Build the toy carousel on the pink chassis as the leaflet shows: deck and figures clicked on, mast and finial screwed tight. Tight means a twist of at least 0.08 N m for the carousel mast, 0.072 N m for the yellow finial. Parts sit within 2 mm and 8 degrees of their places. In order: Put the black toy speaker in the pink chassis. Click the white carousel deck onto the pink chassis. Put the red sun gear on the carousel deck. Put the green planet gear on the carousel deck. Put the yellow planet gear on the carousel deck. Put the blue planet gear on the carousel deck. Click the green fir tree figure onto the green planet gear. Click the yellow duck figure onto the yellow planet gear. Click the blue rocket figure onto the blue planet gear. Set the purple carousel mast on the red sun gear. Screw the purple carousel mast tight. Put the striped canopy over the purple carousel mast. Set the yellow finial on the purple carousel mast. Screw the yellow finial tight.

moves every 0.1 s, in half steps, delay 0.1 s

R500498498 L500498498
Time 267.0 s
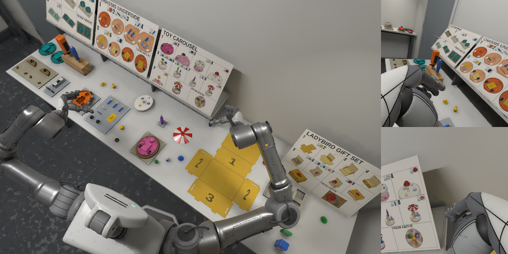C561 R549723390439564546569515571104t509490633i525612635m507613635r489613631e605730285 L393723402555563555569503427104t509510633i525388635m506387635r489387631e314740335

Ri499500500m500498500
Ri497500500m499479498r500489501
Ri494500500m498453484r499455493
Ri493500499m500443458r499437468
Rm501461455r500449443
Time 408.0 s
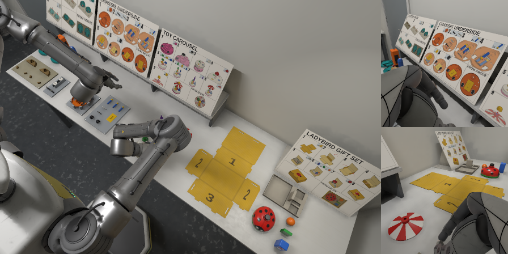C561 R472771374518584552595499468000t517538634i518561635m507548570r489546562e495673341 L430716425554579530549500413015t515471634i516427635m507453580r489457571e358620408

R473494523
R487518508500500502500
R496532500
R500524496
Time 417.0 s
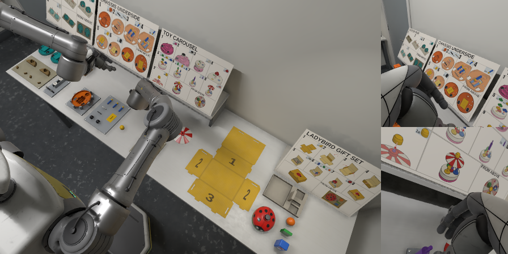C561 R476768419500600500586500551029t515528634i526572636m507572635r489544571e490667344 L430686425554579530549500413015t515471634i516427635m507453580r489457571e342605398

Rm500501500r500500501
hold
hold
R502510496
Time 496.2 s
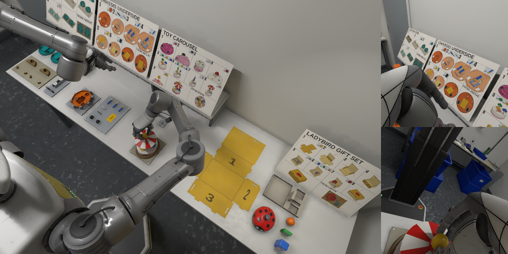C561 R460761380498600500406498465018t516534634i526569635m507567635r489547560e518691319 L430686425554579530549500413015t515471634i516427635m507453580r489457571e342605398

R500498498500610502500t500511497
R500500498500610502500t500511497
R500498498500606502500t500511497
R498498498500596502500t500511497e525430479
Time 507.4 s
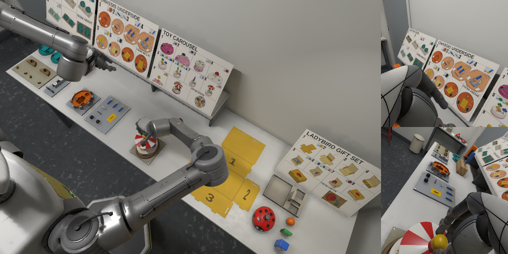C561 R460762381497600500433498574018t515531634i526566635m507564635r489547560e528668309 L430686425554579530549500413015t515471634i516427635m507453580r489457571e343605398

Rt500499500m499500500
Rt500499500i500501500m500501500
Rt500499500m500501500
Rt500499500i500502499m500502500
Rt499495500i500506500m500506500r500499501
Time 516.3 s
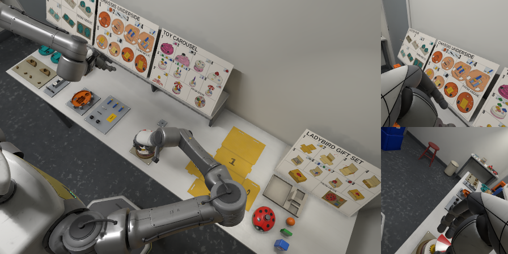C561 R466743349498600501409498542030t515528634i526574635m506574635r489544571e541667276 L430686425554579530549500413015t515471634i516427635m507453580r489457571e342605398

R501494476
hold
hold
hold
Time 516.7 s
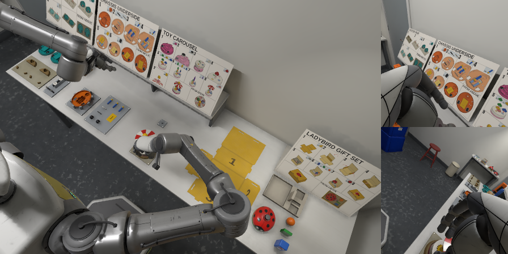C561 R466742346498600500409498542030t515528634i526574635m506574635r489544571e541666274 L430686425554579530549500413015t515471634i516427635m507453580r489457571e342605398

R498498498
hold
hold
R498498498
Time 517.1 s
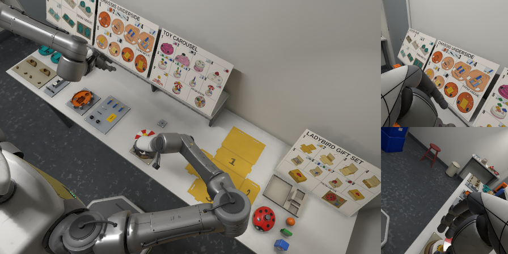C561 R466742346498600500409498542030t515528634i526574635m506574635r489544571e541666274 L430686425554579530549500413015t515471634i516427635m507453580r489457571e342605398

hold
hold
hold
hold
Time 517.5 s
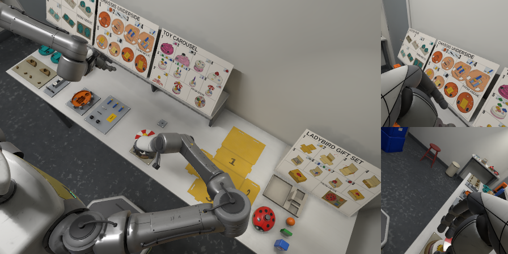C561 R466742346498600500409498542030t515528634i526574635m506574635r489544571e541666274 L430686425554579530549500413015t515471634i516427635m507453580r489457571e342605398

hold
hold
hold
hold
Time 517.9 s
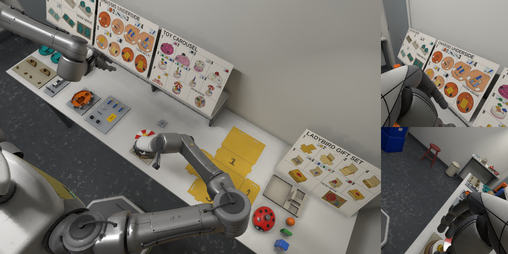C561 R466742346498600500409498542030t515528634i526574635m506574635r489544571e541666274 L430686425554579530549500413015t515471634i516427635m507453580r489457571e342605398

hold
hold
hold
hold
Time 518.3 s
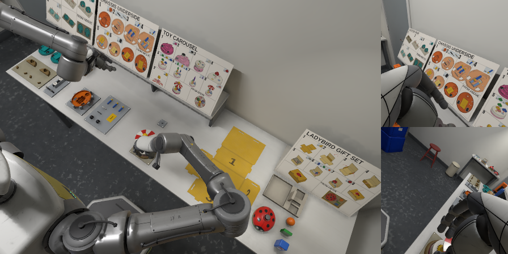C561 R466742346498600500409498542030t515528634i526574635m506574635r489544571e541666274 L430686425554579530549500413015t515471634i516427635m507453580r489457571e342605398

done
